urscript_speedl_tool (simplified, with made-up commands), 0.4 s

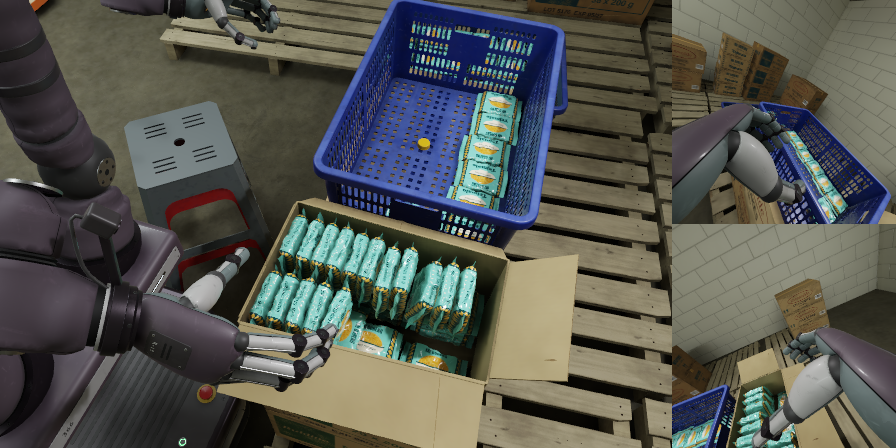R -61 489 254, 58 53 62, 71 4 -70, 114, tips 15 -24 137, 21 109 141, 4 109 141, -13 110 136, -28 111 118. L -143 582 858, 79 45 -41, -48 5 -88, 58, tips 15 -5 140, 21 -78 141, 4 -78 141, -12 -79 136, -27 -81 121. Camera 1538, 0 82 58, 100 0 0

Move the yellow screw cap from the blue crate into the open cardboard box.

right: speedl(in_tool([0.000, 0.000, 0.001, 0.00, 0.00, 0.00]), a=5)
right: rq_move(0)
right: set_thumb([0.000, 0.000, 0.000])
right: set_index([0.000, 0.000, 0.000])
right: set_middle([0.000, 0.000, 0.000])
right: set_ring([0.000, 0.000, 0.000])
right: set_little([0.000, 0.000, 0.000])
left: speedl(in_tool([-0.010, -0.183, 0.160, -0.48, -0.17, 0.30]), a=5)
left: rq_move(148)
left: set_thumb([0.000, -0.024, 0.000])
left: set_index([0.000, 0.013, -0.001])
left: set_middle([0.000, 0.009, -0.001])
left: set_ring([0.000, 0.000, 0.000])
left: set_little([0.000, 0.000, 0.000])
